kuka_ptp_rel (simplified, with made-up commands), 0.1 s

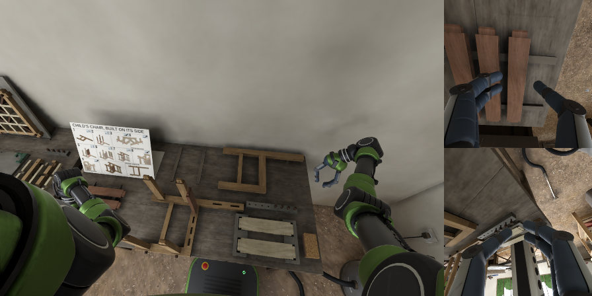R joints 29 38 43 40 -105 108, 535 -402 964, -47 23 -86, -53 -85 6, 18, tips 0 -18 146, 12 17 146, -12 17 146. L joints 59 20 63 -35 -104 -62, 266 654 879, -1 0 -100, -100 0 1, 51, tips 0 35 146, 12 -34 147, -12 -34 147. Torso joints 775. Base. Head 8 55. Camera 105 10 1770, 57 8 -82, 14 -99 0

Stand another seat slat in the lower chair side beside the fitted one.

R: GRIP(18.4)
L: PTP_REL {A1 0.01, A2 0.13, A3 -0.36, A4 0.03, A5 0.20, A6 0.12}
L: GRIP(51.7)
